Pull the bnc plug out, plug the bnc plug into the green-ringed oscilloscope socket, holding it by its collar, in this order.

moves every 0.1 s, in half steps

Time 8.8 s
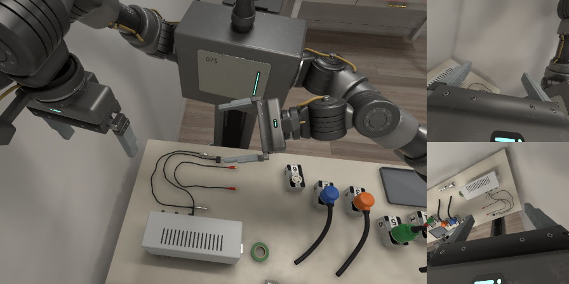C558 R452590309500600500404500528110e434558369 L505616332404529502491465593110e626617309

hold
B497500501
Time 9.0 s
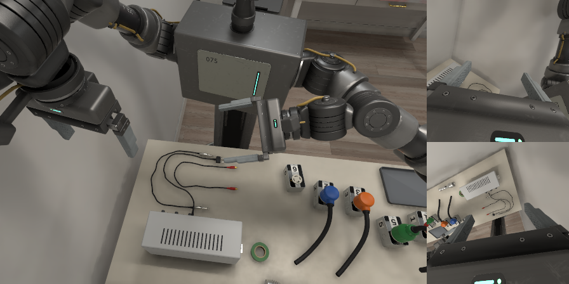C558 R452590309500600500404500528110e434558369 L505616332404529502491465593110e626617309

B488500505
B475500509
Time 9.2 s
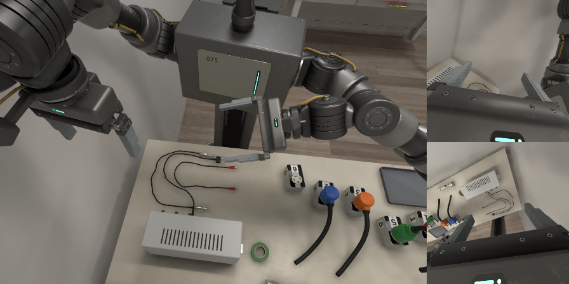C558 R453591310501600500404501528110e435558371 L506616333404529501490465593110e627617312

B463500514
B452499519
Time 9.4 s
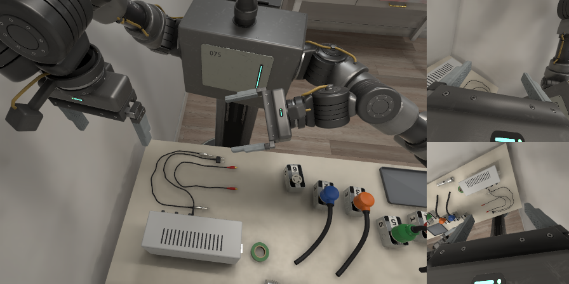C558 R459590317501600500403500526110e438558376 L511616341404529499489465593110e631617321

B445499523
B438499524
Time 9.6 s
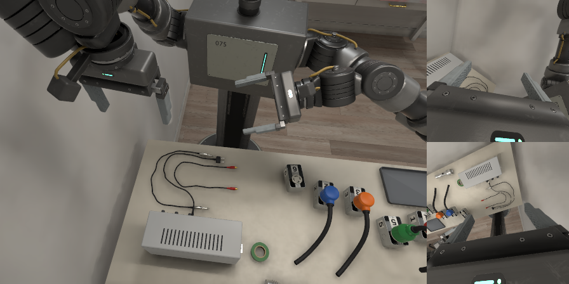C558 R466590328500600500403500522110e443558384 L518616354404529496485465593110e638617335

R500500500 B434499524
B433498526
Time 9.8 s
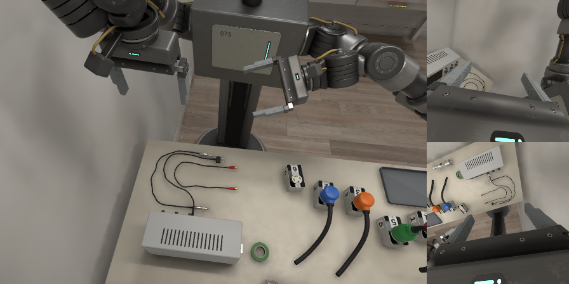C558 R474590339500600500402500519110e448558395 L524616366405529492482465592110e645617352

B433498526
B437499523
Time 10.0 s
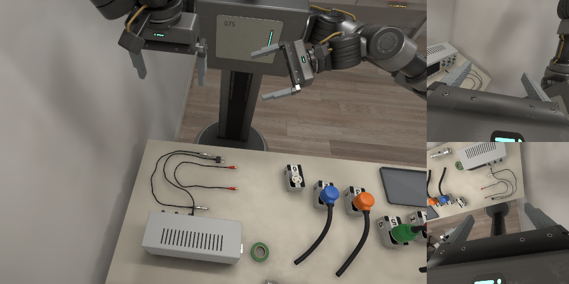C558 R481590351500600500401500515110e453558405 L530616380405529489478465591110e652617371

B443499520
B452499518
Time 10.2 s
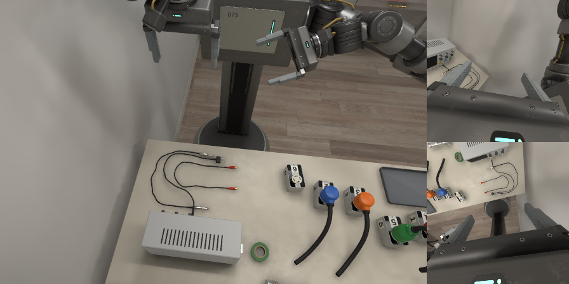C558 R485589359500600499401500513110e457558415 L534615390405529486476465591110e656617386

B462499515
R497504492 B474500509
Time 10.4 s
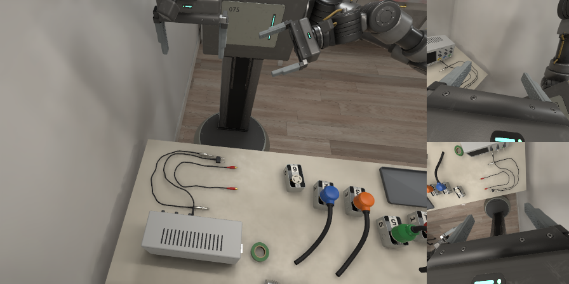C558 R490589368500600500401500510110e460558421 L538615399406529484474465590110e660617398

B486500504
hold
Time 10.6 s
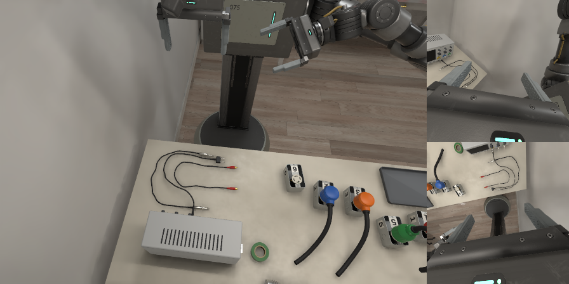C558 R491589370500600500400500510110e461558424 L538615402406529483473465590110e661617402

hold
hold
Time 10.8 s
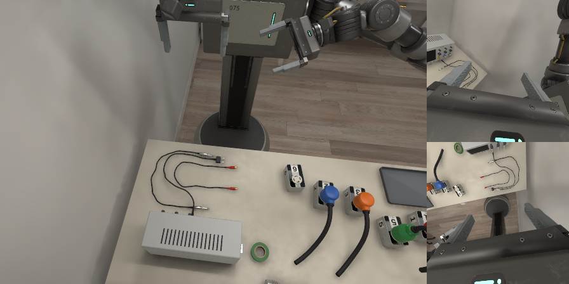C558 R490590369500600500400500510110e461558424 L538616401406529483473465590110e661617402

hold
hold
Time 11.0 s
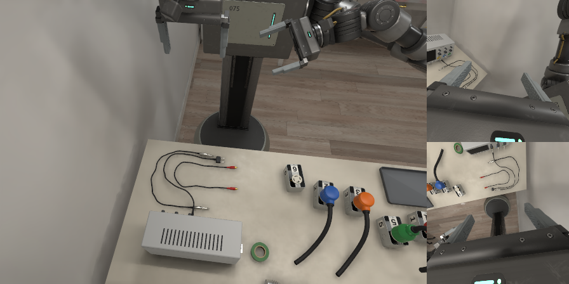C558 R490590368500600500400500510110e461558424 L538616400406529484474465590110e661617402

hold
hold
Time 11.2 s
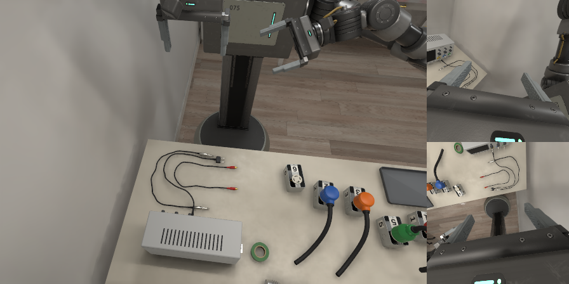C558 R490590369500600500400500510110e461558424 L538616401406529484474465590110e661617402

hold
R520522496509508487460
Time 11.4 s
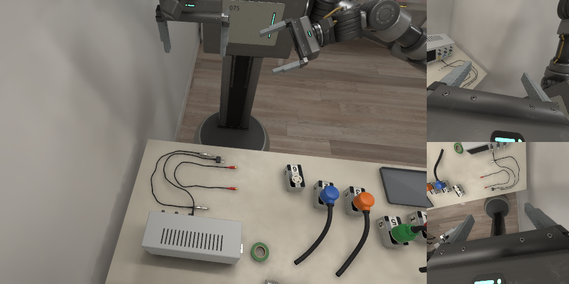C558 R490590369501600500401501510110e461558424 L538616400406529484474465590110e661617402

R544542496517516472460
R569562491526526455460
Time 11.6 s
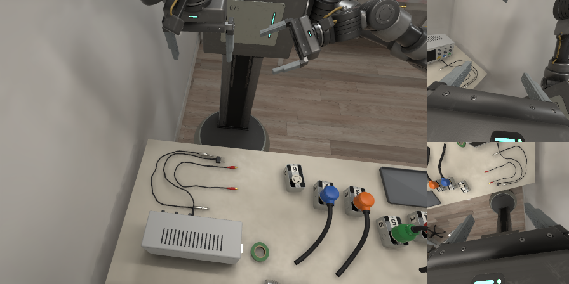C558 R496595368512599507402511517103e460560422 L538616401406529483474465590110e661617402

R585568486533534447500
R595566483540540442460
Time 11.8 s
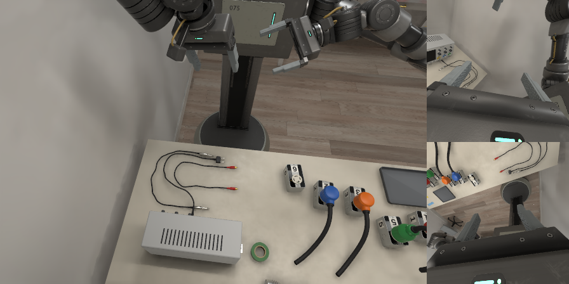C558 R502600367526595513406522527081e457565418 L538616401406529483474465590110e661617402

R595556483544542441460
R593542481547542443463
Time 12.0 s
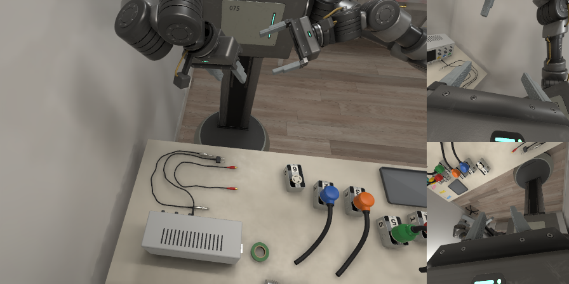C558 R514607365551583524420536548045e455572413 L538616400406529483473465590110e661617402

R588532479547542445500
R584524472549542447500
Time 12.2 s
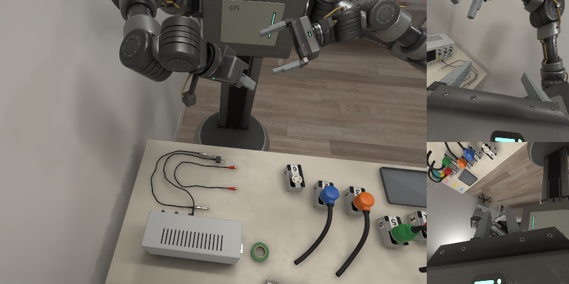C558 R523610363568568528435539565030e454578409 L538616401406529483473465590110e661617402

R577518466551542449500
R570512459555542450500e471564475
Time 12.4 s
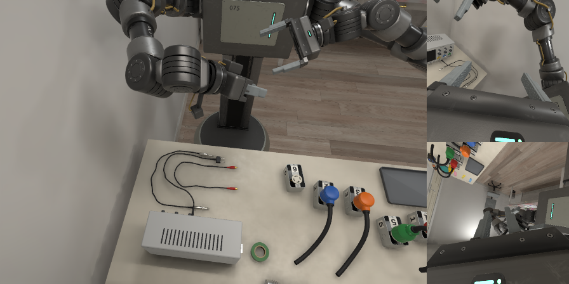C558 R530612360582550528451536579030e452584406 L538616401406529483473465590110e661617402

R562508452556542452500e462566480
R551506447556542452500e462572482
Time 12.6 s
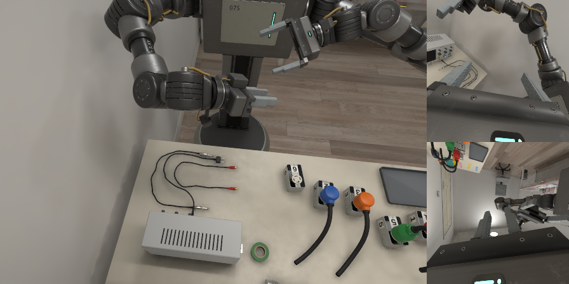C558 R536613355592531524467525591030e449591403 L538616401406529483474465590110e661617402

R543506444556542454500e472574481
R536506438560540454500
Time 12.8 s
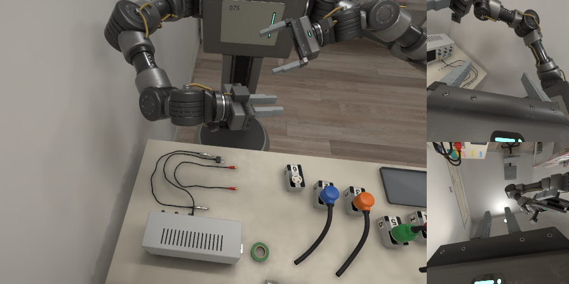C558 R540613349598513515483510598030e446598401 L538616401406529483473465590110e661617402

R528508435560538454500
R519512432560536454500
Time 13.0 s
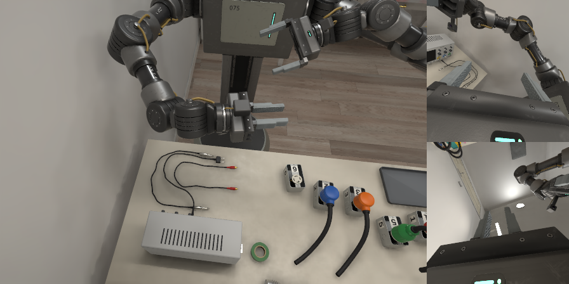C558 R543614343600496504496491600030e445606399 L538616401406529483474465590110e661617402

R509514429560536456500
R501520428562536456500
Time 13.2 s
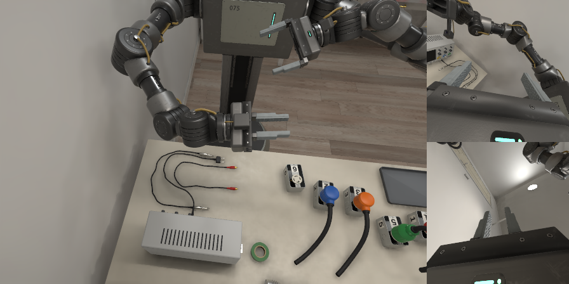C558 R544616336598482490504471596030e444614398 L538616401406529484473465590110e661617402

R493526428562536454500
R485534429562534452500
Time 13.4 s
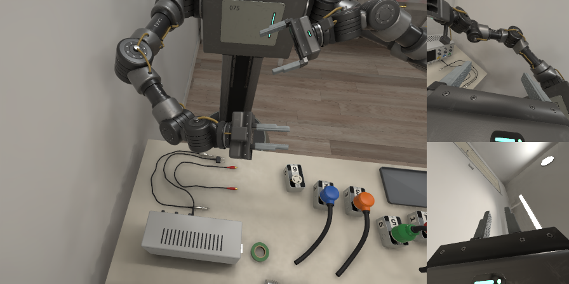C558 R543618329592471474509450586030e443622398 L538616401406529484474465590110e661617402

R479542428560534452500e504574498
R471550430560532452500
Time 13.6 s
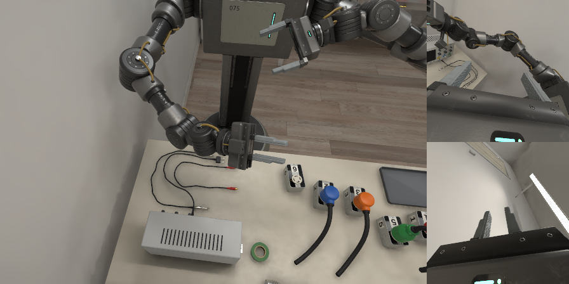C558 R541623321583464457508432573030e444630397 L538616401406529484474465590110e661617402

R468554437560532452500
R460562442559532450500
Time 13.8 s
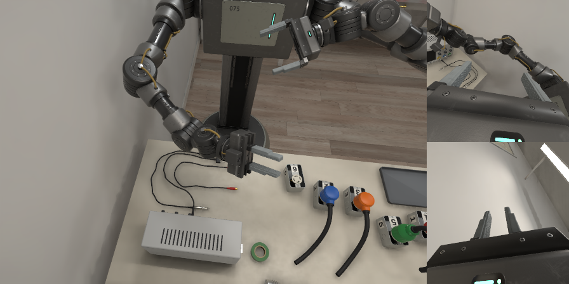C558 R539627317575462446505421562030e444637398 L538616401406529484474465590110e661617402

R455570448559534450500
R451578455557534450500
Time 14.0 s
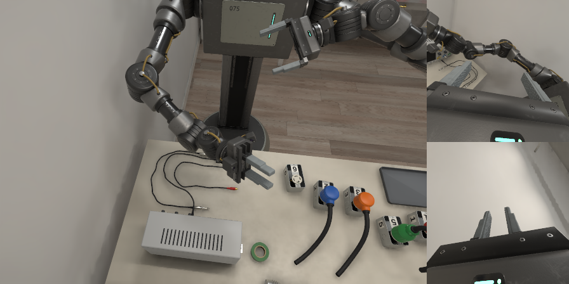C558 R533635310559464427494409540030e445644399 L538616401406529484474465590110e661617402

R448584463557534448500e511564513
R445590471557536448500
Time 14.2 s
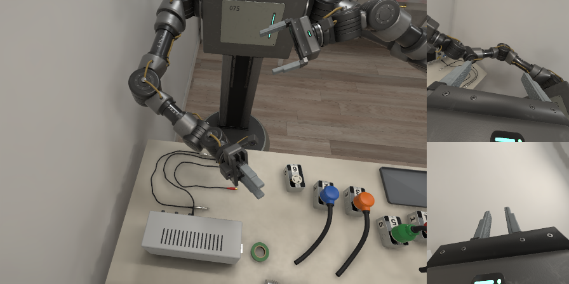C558 R528644307544471415481405523030e446651400 L538616401406529484474465590110e661617402

R444592481555536448500
R443600492555538448500
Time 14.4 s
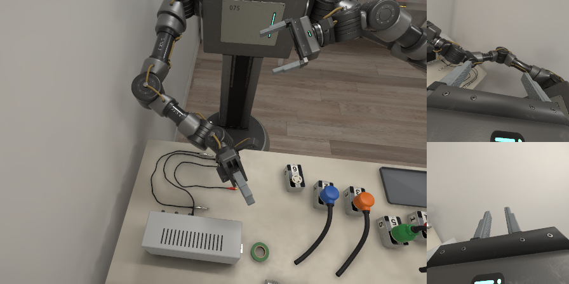C558 R522653305529482406467406508030e447657402 L538616401406529484474465590110e661617402

R442602500553538447500
R441604512551540447500e514560523
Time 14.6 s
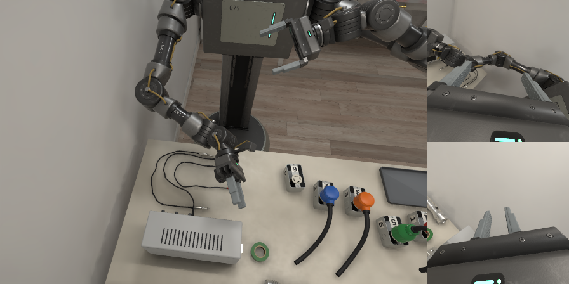C558 R518661305518492402455411499030e448664404 L538616401406529484474465590110e661617402

R438606522551542449500
R439606534549544451500
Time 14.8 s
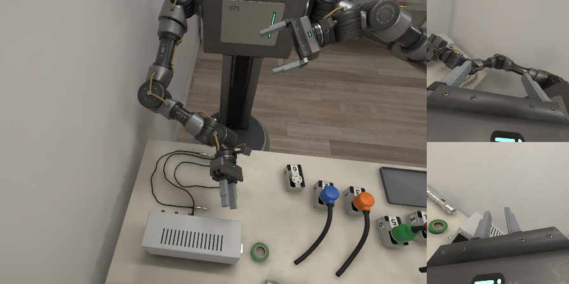C558 R511674307501511401436424491030e449669406 L538616401406529484474465590110e661617402

R440606544549546451500
R441604556549548451500
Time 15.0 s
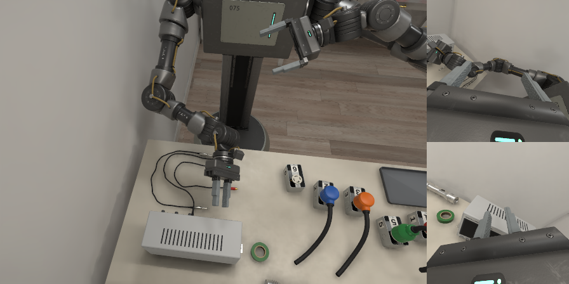C558 R505684312490528405423437490030e451676409 L538616401406529484474465590110e661617402

R442600566547550451500e517550530
R445598576548552453500e513542527
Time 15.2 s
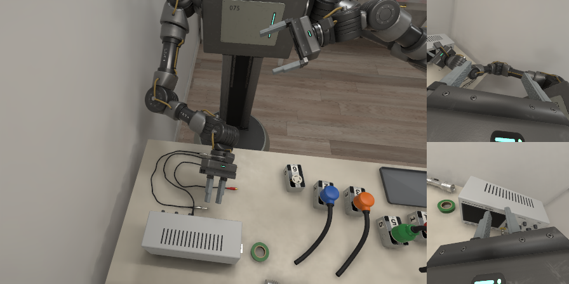C558 R499694319480546413412452495030e453682413 L538616401406529484474465590110e661617402

R448590580546552457500e513538527
R459570570537542466500e512532521
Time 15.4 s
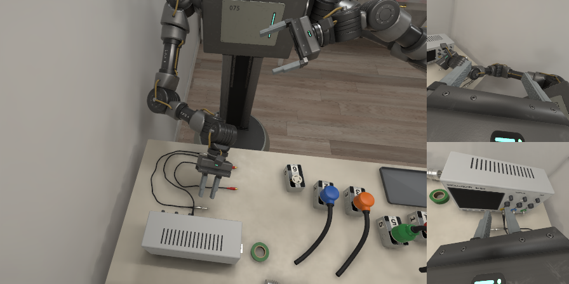C558 R495701325475558422407463501030e454686416 L538616401406529484474465590110e661617402

R471550555528532477500
R485526532515518488500
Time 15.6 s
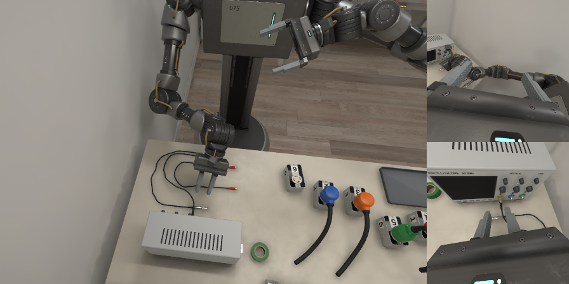C558 R492707331472569433405471510030e455688417 L538616401406529484474465590110e661617402

hold
hold
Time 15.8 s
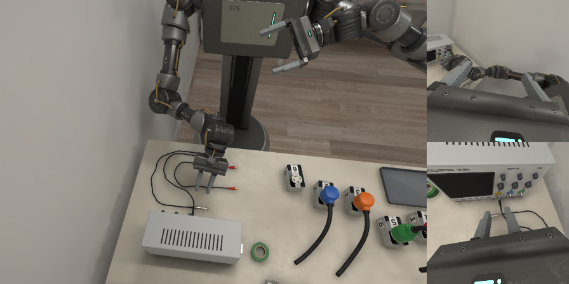C558 R491708332472570434405472511030e454688418 L538616401406529484474465590110e661617402

hold
R500500500
R500502498
R499514490501500510500
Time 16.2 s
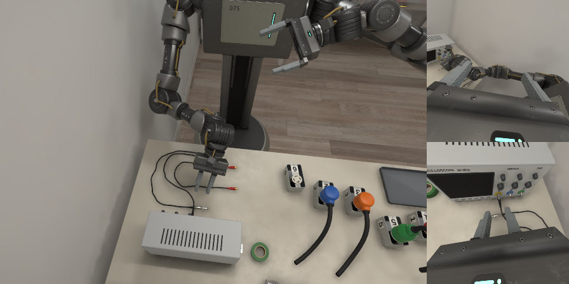C558 R491708332472570434405472511030e455688418 L538616401406529484474465590110e661617402

R500528478504500520500
R497540470503500528500
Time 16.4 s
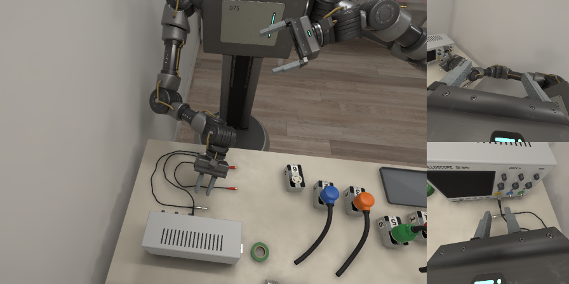C558 R491710330467568435407466511030e456687416 L538616401406529483473465590110e661617402

R495546466503500532500
R487548465503498534500
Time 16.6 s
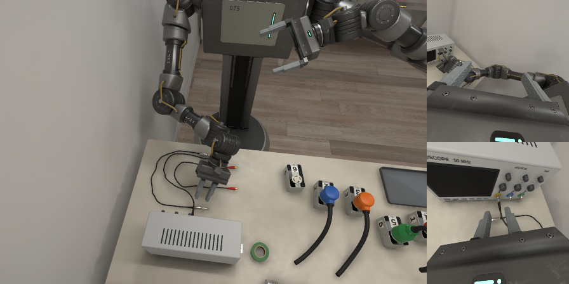C558 R491715327460565436411456511030e460685414 L538616401406529483473465590110e661617402

R482546464503498532500
R478544464503500532500
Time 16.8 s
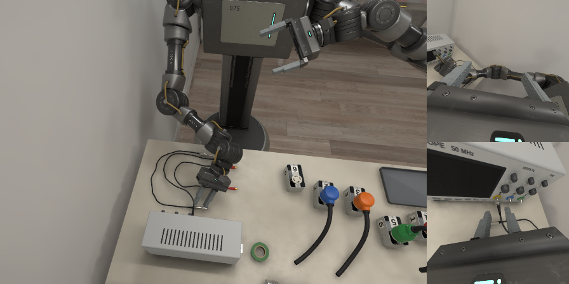C558 R489720323453561436417446510030e464684413 L538616401406529483473465590110e661617402

R477538466503500532500
R477532470503500534500
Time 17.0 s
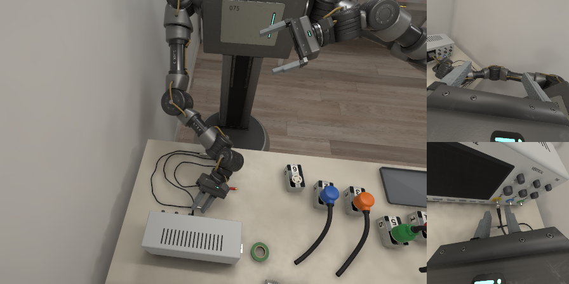C558 R487724319446556437423437510030e469683411 L538616401406529483473465590110e661617402

R478528476505498534500
R480520480505498534500
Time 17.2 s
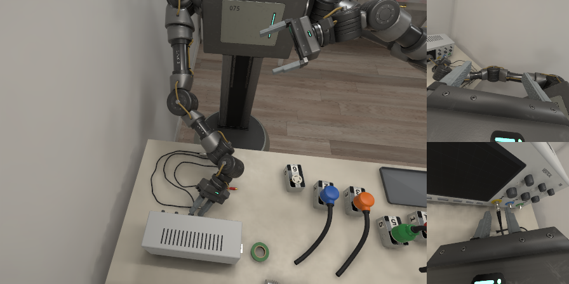C558 R484727317440550438431428508030e474682411 L538616401406529483473465590110e661617402

R480516484503500530500
R485510487502500520500
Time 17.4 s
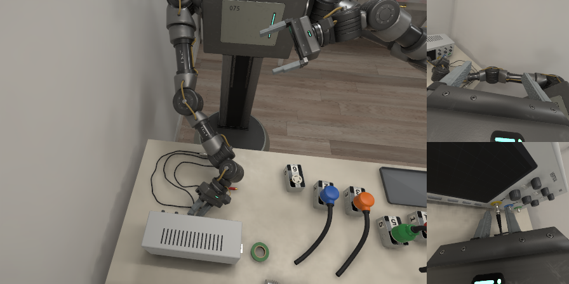C558 R483728315436546438437422507030e480681410 L538616401406529483473465590110e661617402

R489508491
hold
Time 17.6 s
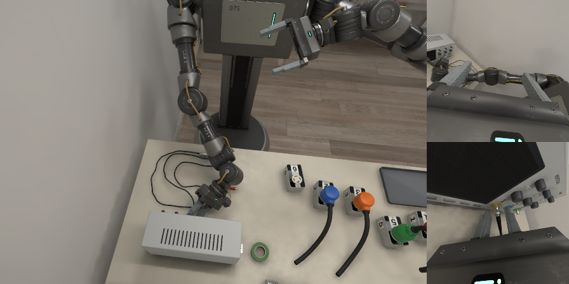C558 R481729314433542438443418507030e483680410 L538616401406529483474465590110e661617402

hold
R500500500
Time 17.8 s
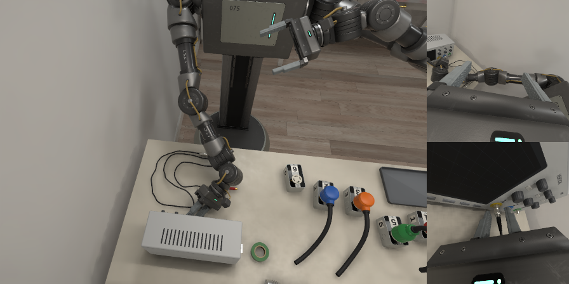C558 R481729314433542438442418507030e483680410 L538616401406529484474465590110e661617402

hold
hold
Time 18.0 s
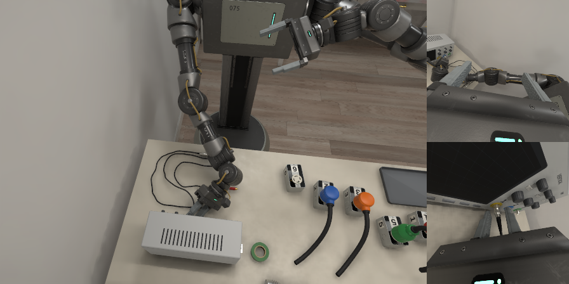C558 R481729314433542438442419507030e483680410 L538616401406529484474465590110e661617402

R500500500500500500470
hold
hold
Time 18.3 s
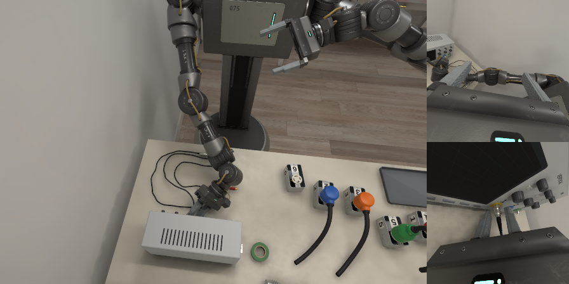C558 R481729313433542438442419507023e483680410 L538616401406529484474465590110e661617402

hold
hold
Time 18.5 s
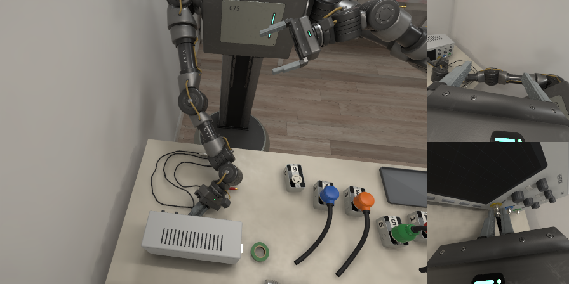C558 R481729314433542438442418507013e483680410 L538616401406529484474465590110e661617402

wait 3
R501500506
R501500512
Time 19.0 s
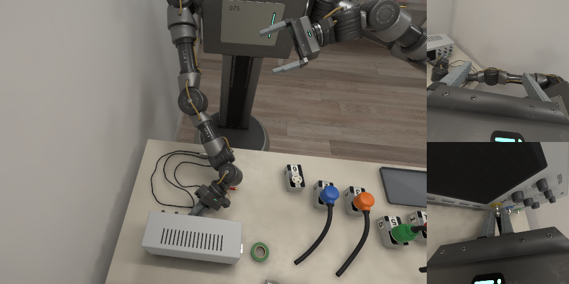C558 R481729314433542438442419507013e482680410 L538616401406529484474465590110e661617402

R502500520
R503500526
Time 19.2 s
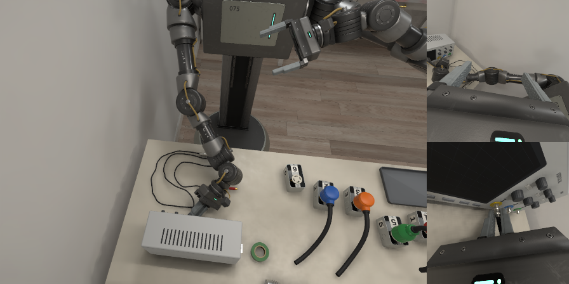C558 R481729314434542438442419507013e480681410 L538616400406529484474465590110e661617402

R501500528
R494500523
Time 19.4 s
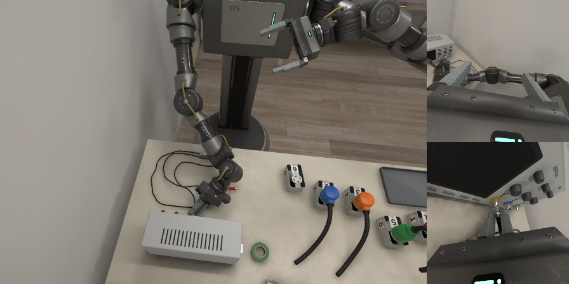C558 R481729317434542438442419507013e478682411 L538616401406529484474465590110e661617402

R478502518
R455502516
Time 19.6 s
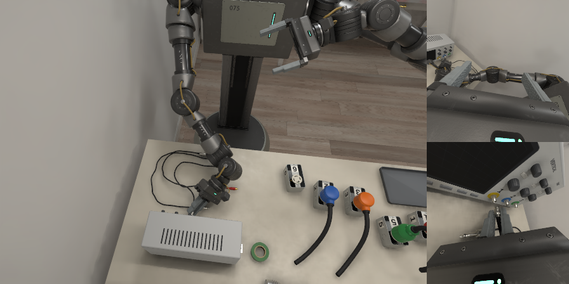C558 R480729319434542438442419507013e474683411 L538616401406529484474465590110e661617402

R437500514
R425498511
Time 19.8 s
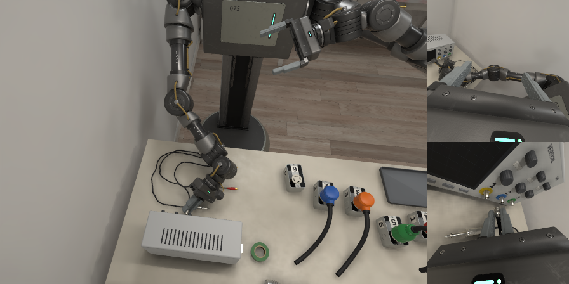C558 R476730320434542438442419507013e467683412 L538616400406529484474465590110e661617402

R426500507
R432500501
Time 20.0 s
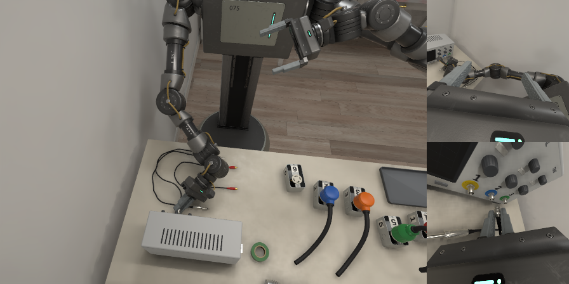C558 R468729321433542438442419507013e460683413 L538616401406529484474465590110e661617402

R449500495
R467498491
